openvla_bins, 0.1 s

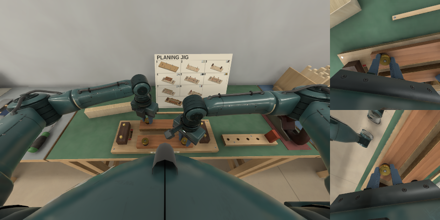R 85 132 475, 0 66 75, -70 -53 47, 28. L -87 50 547, 0 66 75, 91 30 -27, 27. Base. Head 0 49. Camera 510, 0 -66 -75

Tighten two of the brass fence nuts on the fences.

128 128 128 128 157 161 0 128 128 128 128 156 160 1 128 128 128 128 128
